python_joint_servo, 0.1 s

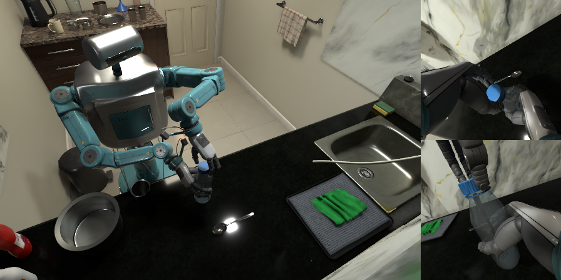R joints 77 -6 -69 73 8 -57 126, 649 187 103, 34 80 -50, 92 -39 0, 49, tips 15 14 124, 20 76 125, 4 81 125. L joints 125 25 -95 78 73 -91 76, 643 171 222, 0 1 -100, -90 -43 0, 51, tips 15 -13 124, 24 -80 125, 6 -80 125. Torso joints 218. Camera 1071 -32 877, -60 31 -74, 43 90 3
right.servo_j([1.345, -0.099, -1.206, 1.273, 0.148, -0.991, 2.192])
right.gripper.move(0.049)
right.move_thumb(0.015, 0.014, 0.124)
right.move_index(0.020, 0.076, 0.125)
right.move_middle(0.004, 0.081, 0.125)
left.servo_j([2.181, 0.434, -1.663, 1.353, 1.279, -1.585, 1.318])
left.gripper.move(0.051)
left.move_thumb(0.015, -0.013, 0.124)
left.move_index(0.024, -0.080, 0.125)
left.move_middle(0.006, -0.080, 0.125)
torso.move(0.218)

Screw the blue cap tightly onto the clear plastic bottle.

right.gripper.move(0.035)
right.move_thumb(0.017, 0.039, 0.119)
right.move_index(0.020, 0.060, 0.122)
right.move_middle(0.004, 0.071, 0.123)
left.servo_j([2.181, 0.434, -1.662, 1.353, 1.280, -1.583, 1.314])
left.gripper.move(0.045)
left.move_thumb(0.015, -0.017, 0.124)
left.move_index(0.024, -0.076, 0.125)
left.move_middle(0.006, -0.076, 0.125)
